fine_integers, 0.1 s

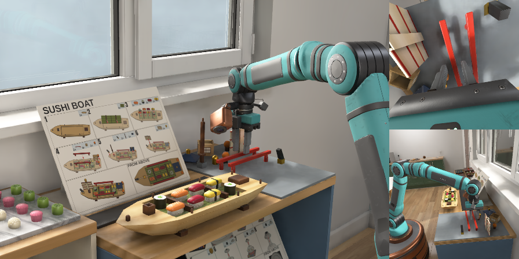R 855 -225 57, 0 0 -100, -99 -12 0, 34. Camera -448 1062 596, 74 -62 -25, -64 -77 2
85533,-22500,5692,-23545,20778,73,3370

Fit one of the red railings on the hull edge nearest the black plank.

85508,-22493,4272,-23543,20774,69,3370
